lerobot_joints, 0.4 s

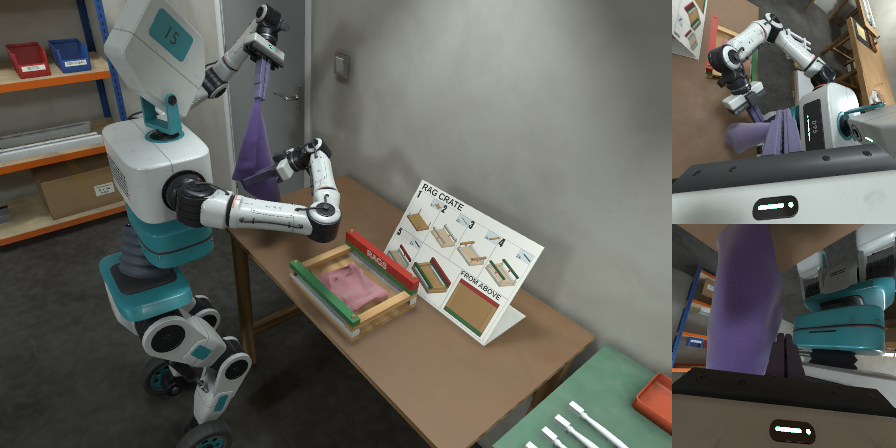R joints 79 38 -74 102 -39 80 -72, 303 -7 217, -60 62 -50, -72 -70 0, 2. L joints 108 12 -49 60 133 -115 9, 363 3 479, -45 -55 -71, -80 -10 59, 2. Torso joints 304. Base. Camera -269 -1211 941, 51 66 -56, 81 -59 4
{"right_j1.pos": 79.5, "right_j2.pos": 38.4, "right_j3.pos": -74.1, "right_j4.pos": 101.9, "right_j5.pos": -39.3, "right_j6.pos": 80.5, "right_j7.pos": -71.7, "right_grip.pos": 2, "left_j1.pos": 108.3, "left_j2.pos": 12.3, "left_j3.pos": -48.9, "left_j4.pos": 60.0, "left_j5.pos": 133.4, "left_j6.pos": -114.7, "left_j7.pos": 9.4, "left_grip.pos": 2, "t1.pos": 304.1, "forward.pos": 0.0, "left.pos": 0.0, "turn_left.pos": 0.0}

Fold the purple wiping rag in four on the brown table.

{"right_j1.pos": 79.5, "right_j2.pos": 38.4, "right_j3.pos": -74.0, "right_j4.pos": 101.9, "right_j5.pos": -39.3, "right_j6.pos": 80.5, "right_j7.pos": -71.7, "right_grip.pos": 0, "left_j1.pos": 108.3, "left_j2.pos": 12.3, "left_j3.pos": -48.9, "left_j4.pos": 59.9, "left_j5.pos": 133.4, "left_j6.pos": -114.7, "left_j7.pos": 9.4, "left_grip.pos": 3, "t1.pos": 304.1, "forward.pos": 0.1, "left.pos": -0.1, "turn_left.pos": 0.0}
